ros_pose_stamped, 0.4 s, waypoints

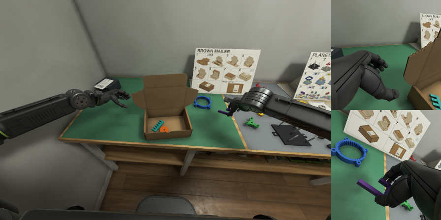R 523 -312 107, 7 6 -100, 90 -44 4, 35, tips 13 15 104, 18 62 105, 3 63 105, -11 58 102, -23 58 92. L 547 218 137, 7 -71 -70, -100 -2 -8, 55, tips 13 -5 104, 18 -73 105, 4 -73 105, -10 -73 102, -23 -75 91. Base. Head 2 47. Camera 132 3 526, 68 2 -73, 4 -100 0
right_pose: {position: {x: 0.5229, y: -0.3120, z: 0.1070}, orientation: {x: -0.847, y: -0.530, z: -0.046, w: 0.008}}
right_gripper: {position: 0.0351}
right_thumb: {thumb_x: 0.0128, thumb_y: 0.0149, thumb_z: 0.1044}
right_index: {index_x: 0.0178, index_y: 0.0624, index_z: 0.1052}
right_middle: {middle_x: 0.0032, middle_y: 0.0629, middle_z: 0.1054}
right_ring: {ring_x: -0.0107, ring_y: 0.0577, ring_z: 0.1017}
right_little: {little_x: -0.0232, little_y: 0.0582, little_z: 0.0917}
left_pose: {position: {x: 0.5467, y: 0.2182, z: 0.1365}, orientation: {x: 0.650, y: -0.655, z: 0.299, w: 0.244}}
left_gripper: {position: 0.0552}
left_thumb: {thumb_x: 0.0127, thumb_y: -0.0054, thumb_z: 0.1044}
left_index: {index_x: 0.0179, index_y: -0.0732, index_z: 0.1055}
left_middle: {middle_x: 0.0036, middle_y: -0.0733, middle_z: 0.1050}
left_ring: {ring_x: -0.0100, ring_y: -0.0731, ring_z: 0.1022}
left_little: {little_x: -0.0232, little_y: -0.0747, little_z: 0.0912}
base: {forward: 0.0000, left: 0.0000, turn_left: 0.000}
head: {pan: 0.036, tilt: 0.822}

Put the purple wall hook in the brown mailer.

right_pose: {position: {x: 0.5196, y: -0.2765, z: 0.1085}, orientation: {x: -0.773, y: -0.632, z: -0.045, w: 0.017}}
right_gripper: {position: 0.0206}
right_thumb: {thumb_x: 0.0137, thumb_y: 0.0325, thumb_z: 0.1005}
right_index: {index_x: 0.0174, index_y: 0.0518, index_z: 0.1031}
right_middle: {middle_x: 0.0033, middle_y: 0.0568, middle_z: 0.1041}
right_ring: {ring_x: -0.0104, ring_y: 0.0576, ring_z: 0.1019}
right_little: {little_x: -0.0231, little_y: 0.0580, little_z: 0.0917}
left_pose: {position: {x: 0.5979, y: 0.1821, z: 0.1325}, orientation: {x: 0.644, y: -0.637, z: 0.327, w: 0.269}}
left_gripper: {position: 0.0550}
left_thumb: {thumb_x: 0.0127, thumb_y: -0.0052, thumb_z: 0.1044}
left_index: {index_x: 0.0178, index_y: -0.0724, index_z: 0.1054}
left_middle: {middle_x: 0.0032, middle_y: -0.0735, middle_z: 0.1054}
left_ring: {ring_x: -0.0100, ring_y: -0.0732, ring_z: 0.1023}
left_little: {little_x: -0.0229, little_y: -0.0739, little_z: 0.0918}
